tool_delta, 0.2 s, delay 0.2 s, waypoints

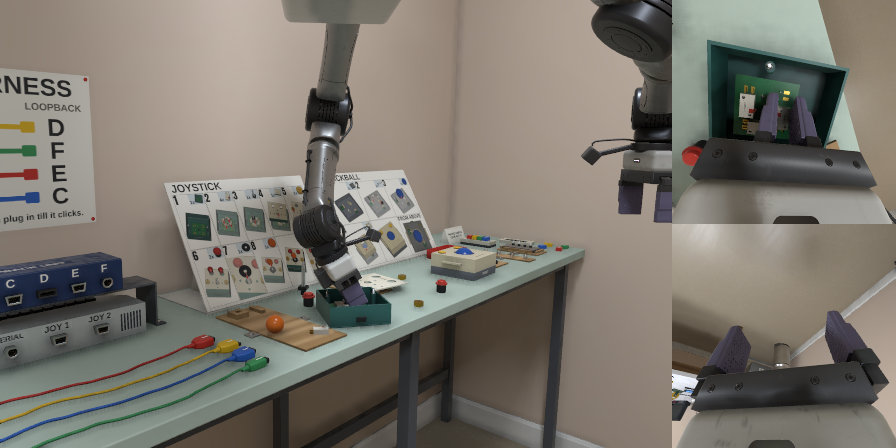R 538 114 938, 0 100 0, -5 0 100, 94. L 44 322 1089, 46 88 11, 24 -1 -97, 18. Base. Camera 362, 0 15 99, 100 -1 0

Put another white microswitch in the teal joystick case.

R500500500 L499500502501500501503 B500500500
